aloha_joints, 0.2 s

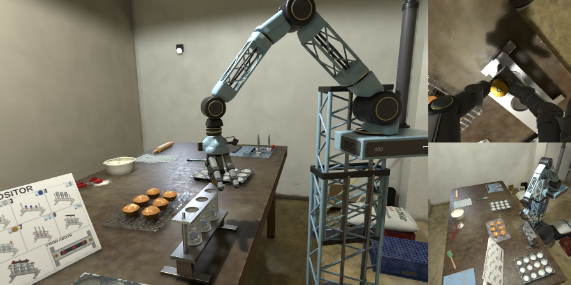R joints 91 39 6 102 -6 39 -98, 102 -668 213, 0 0 -100, 96 29 0, 27, tips 0 -27 176, 30 122 159, 0 23 179, -30 125 157. Torso joints 720. Base. Camera 1129 -757 566, -98 8 -20, 9 100 -3
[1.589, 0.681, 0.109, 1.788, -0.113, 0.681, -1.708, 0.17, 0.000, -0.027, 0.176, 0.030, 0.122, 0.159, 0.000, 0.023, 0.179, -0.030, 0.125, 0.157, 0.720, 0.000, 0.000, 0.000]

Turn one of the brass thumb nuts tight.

[1.570, 0.679, 0.083, 1.789, -0.086, 0.679, -1.625, 0.05, 0.000, 0.002, 0.163, 0.030, 0.119, 0.162, 0.000, -0.021, 0.154, -0.030, 0.118, 0.163, 0.720, 0.000, 0.000, 0.000]
